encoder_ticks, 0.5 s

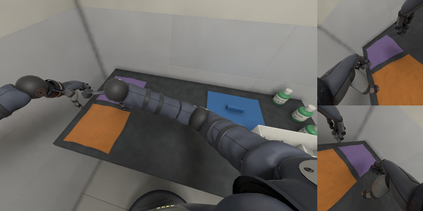R joints 53 5 -59 97 9 -102 66, 566 29 150, 11 0 -99, 99 -13 11, 66, tips 15 7 125, 21 87 125, 4 88 125, -13 89 122, -27 90 108. L joints 78 53 -86 96 68 -45 22, 623 209 150, 9 -6 -99, -88 46 -10, 68, tips 15 -6 124, 21 -88 125, 4 -88 125, -12 -89 122, -27 -90 108. Torso joints 700. Base. Head -15 50. Camera 125 -20 607, 62 -17 -77, -26 -97 0
2652,2110,1371,3155,2152,890,2799,66,15,7,125,21,87,125,4,88,125,-13,89,122,-27,90,108,2941,2651,1073,3138,2826,1540,2297,68,15,-6,124,21,-88,125,4,-88,125,-12,-89,122,-27,-90,108,700,0,0,2048,1876,2617

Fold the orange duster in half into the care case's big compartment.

2627,2008,1275,3041,2117,854,3004,67,15,6,125,21,88,125,4,88,125,-13,89,122,-28,91,109,2876,2669,1068,3035,3019,1598,2000,67,14,-5,124,21,-88,125,4,-88,125,-13,-89,122,-28,-91,109,699,0,0,2048,1876,2617
